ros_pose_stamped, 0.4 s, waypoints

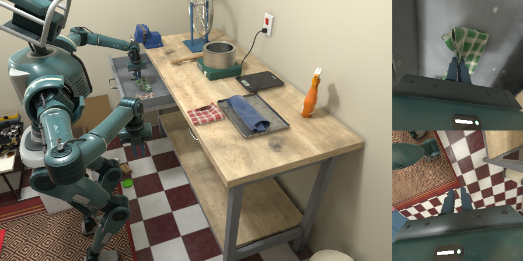R 283 -314 922, 0 0 -100, 98 -18 0, 16. L 428 529 795, 0 9 -100, 100 0 0, 5. Base. Camera 214 -1145 1647, 26 75 -61, 94 -34 -1
right_pose: {position: {x: 0.2832, y: -0.3143, z: 0.9224}, orientation: {x: -0.768, y: -0.641, z: 0.000, w: 0.000}}
right_gripper: {position: 0.0157}
left_pose: {position: {x: 0.4277, y: 0.5292, z: 0.7954}, orientation: {x: -0.705, y: -0.708, z: -0.030, w: 0.031}}
left_gripper: {position: 0.0054}
base: {forward: 0.0000, left: 0.0000, turn_left: 0.000}

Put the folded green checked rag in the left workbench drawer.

right_pose: {position: {x: 0.2833, y: -0.3146, z: 0.9229}, orientation: {x: -0.768, y: -0.641, z: 0.000, w: 0.000}}
left_pose: {position: {x: 0.4152, y: 0.5296, z: 0.7787}, orientation: {x: -0.704, y: -0.709, z: -0.030, w: 0.031}}
base: {forward: 0.0001, left: -0.0001, turn_left: 0.000}
